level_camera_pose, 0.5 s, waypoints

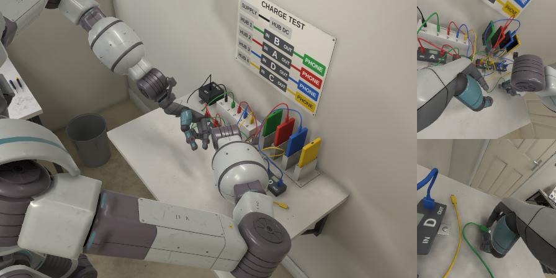R 109 1079 705, 0 100 0, 29 0 -96, 7, tips 25 38 133, 26 78 135, 9 54 93. L -33 939 861, 24 49 -84, -75 -46 -48, 10, tips 21 -37 153, 23 -79 155, 8 -55 93. Base. Camera 1882, 0 73 69, 100 0 0
R527770426500600500529500404007t500500500i500500500m500500500 L492735465524549416425454452010t500500500i500500500m500500500 B500500500

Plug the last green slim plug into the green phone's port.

R528770426501600500529500404007i500501500 L494736466517546413437437454010t500500501
